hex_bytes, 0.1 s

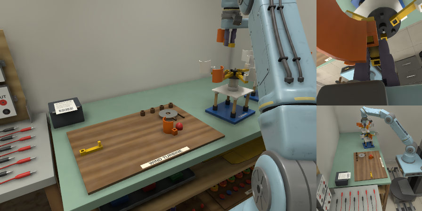R 269 123 837, -1 100 -1, 99 1 16, 13. Base. Camera 417, -1 42 91, 100 3 0

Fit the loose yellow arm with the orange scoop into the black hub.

83B84C944811816820E67800800800
